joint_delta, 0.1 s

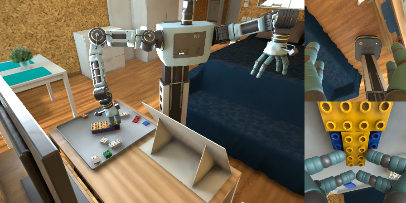R joints 42 104 -95 106 -69 40 -18, 225 -470 31, -2 27 -96, -100 -2 1, 25, tips 19 -20 107, 19 21 107, -19 9 108, -19 -8 108. L joints 118 42 -103 85 -70 99 -47, 509 213 393, 0 0 -100, 0 -100 0, 112, tips 19 66 131, 19 -66 131, -19 -66 131, -19 66 131. Torso joints 771. Base. Camera 1164 -471 733, -83 19 -52, 23 97 -2

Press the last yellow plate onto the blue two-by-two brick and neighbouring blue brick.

R503507505504506509495507t500496502i500502501m500514501r500486500 L500501500501500500501500 B500500500
